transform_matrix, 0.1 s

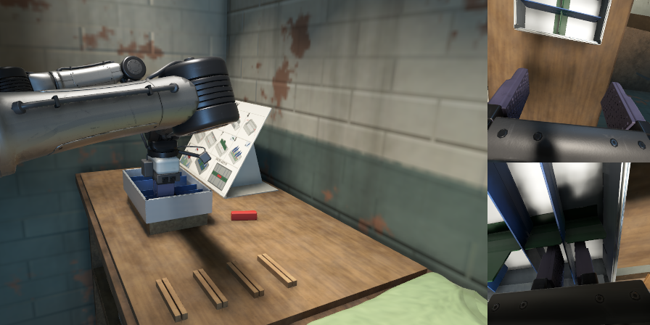R 572 -61 891, 0 1 -100, -46 -89 -1, 18. L 700 183 1010, -16 -30 -94, -89 46 0, 94. Camera -11 -694 1203, 80 55 -26, 58 -82 3
right matrix: 0.887 -0.462 -0.001 0.572 -0.462 -0.887 0.007 -0.061 -0.004 -0.006 -1.000 0.891; gripper: 0.018
left matrix: -0.431 -0.888 -0.160 0.700 -0.835 0.459 -0.304 0.183 0.343 0.003 -0.939 1.010; gripper: 0.094

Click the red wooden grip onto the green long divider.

right matrix: 0.887 -0.462 -0.001 0.572 -0.462 -0.887 0.009 -0.061 -0.005 -0.007 -1.000 0.896; gripper: 0.036
